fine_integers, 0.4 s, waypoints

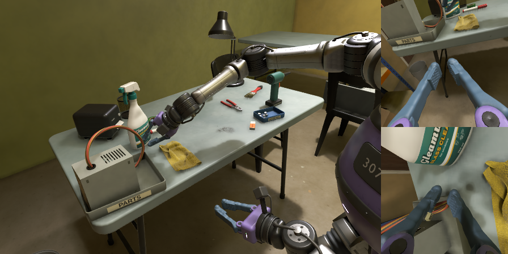R 700 -404 77, 71 -21 -67, -64 19 -74, 13. L 487 -80 30, 63 -75 -21, -76 -64 0, 14. Camera 582 389 548, -5 -88 -48, -99 9 -7
69972,-40411,7664,-14913,20023,-8900,1263,48657,-8030,3018,19037,-8866,15418,1361

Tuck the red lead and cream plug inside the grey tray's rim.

72939,-41062,6801,-14901,20002,-8924,1263,48650,-8049,3010,19030,-8861,15416,1361
